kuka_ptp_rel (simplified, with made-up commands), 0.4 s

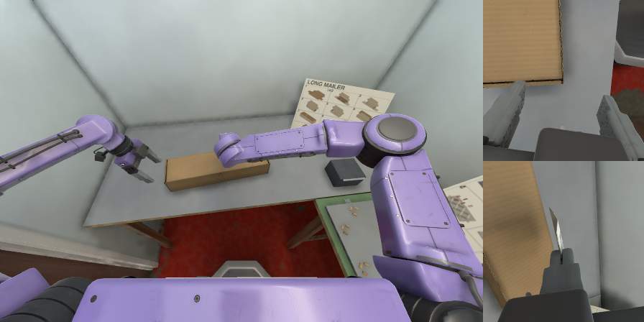R joints 103 15 73 104 -109 -80 25, 557 58 217, 73 15 -67, 66 14 74, 0. L joints 127 75 46 106 -42 -86 -42, 467 335 181, 0 -31 -95, -100 1 -1, 80. Torso joints 777. Base. Head 0 53. Camera 125 1 685, 60 0 -80, 0 -100 0

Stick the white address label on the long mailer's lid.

R: PTP_REL {A1 -4.81, A2 -3.28, A3 -3.09, A4 -2.95, A5 -6.10, A6 1.44, A7 3.44}
R: GRIP(0.0)
L: PTP_REL {A1 0.03, A2 -0.01, A3 0.01, A4 -0.03, A5 0.06, A6 -0.06, A7 0.01}
